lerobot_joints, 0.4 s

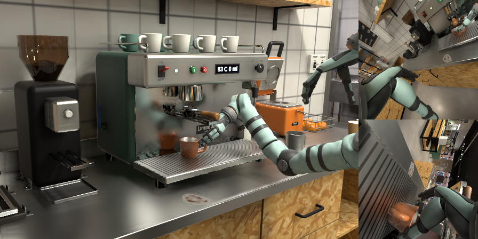R joints 51 46 42 72 118 -135 -65, 577 -502 1033, 79 -2 -61, 1 100 -1, 81, tips 13 -11 103, 18 89 104, 4 89 106. L joints 163 42 -77 104 -100 115 -120, 276 -54 1255, 0 0 -100, -100 0 0, 81, tips 13 10 103, 18 -89 104, 3 -89 105. Torso joints 195. Camera 509 802 1371, 12 -97 -20, -99 -12 2
{"right_j1.pos": 51.3, "right_j2.pos": 46.1, "right_j3.pos": 42.2, "right_j4.pos": 72.2, "right_j5.pos": 118.1, "right_j6.pos": -135.5, "right_j7.pos": -65.2, "right_grip.pos": 100, "right_thumb_x.pos": 12.8, "right_thumb_y.pos": -10.6, "right_thumb_z.pos": 102.9, "right_index_x.pos": 17.6, "right_index_y.pos": 89.1, "right_index_z.pos": 104.2, "right_middle_x.pos": 3.6, "right_middle_y.pos": 89.5, "right_middle_z.pos": 105.5, "left_j1.pos": 162.9, "left_j2.pos": 42.4, "left_j3.pos": -77.4, "left_j4.pos": 103.8, "left_j5.pos": -99.8, "left_j6.pos": 115.3, "left_j7.pos": -120.1, "left_grip.pos": 100, "left_thumb_x.pos": 12.7, "left_thumb_y.pos": 10.3, "left_thumb_z.pos": 103.3, "left_index_x.pos": 17.8, "left_index_y.pos": -89.0, "left_index_z.pos": 104.3, "left_middle_x.pos": 3.4, "left_middle_y.pos": -89.5, "left_middle_z.pos": 105.3, "t1.pos": 195.5}

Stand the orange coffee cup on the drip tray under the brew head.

{"right_j1.pos": 36.4, "right_j2.pos": 47.0, "right_j3.pos": 44.9, "right_j4.pos": 95.7, "right_j5.pos": 129.6, "right_j6.pos": -133.9, "right_j7.pos": -49.4, "right_grip.pos": 100, "right_thumb_x.pos": 12.9, "right_thumb_y.pos": -10.6, "right_thumb_z.pos": 102.9, "right_index_x.pos": 17.7, "right_index_y.pos": 88.3, "right_index_z.pos": 104.3, "right_middle_x.pos": 3.7, "right_middle_y.pos": 89.2, "right_middle_z.pos": 105.4, "left_j1.pos": 162.9, "left_j2.pos": 42.5, "left_j3.pos": -77.4, "left_j4.pos": 103.8, "left_j5.pos": -99.8, "left_j6.pos": 115.4, "left_j7.pos": -120.2, "left_grip.pos": 100, "left_thumb_x.pos": 12.7, "left_thumb_y.pos": 10.3, "left_thumb_z.pos": 103.3, "left_index_x.pos": 17.8, "left_index_y.pos": -89.0, "left_index_z.pos": 104.3, "left_middle_x.pos": 3.4, "left_middle_y.pos": -89.5, "left_middle_z.pos": 105.3, "t1.pos": 195.0}
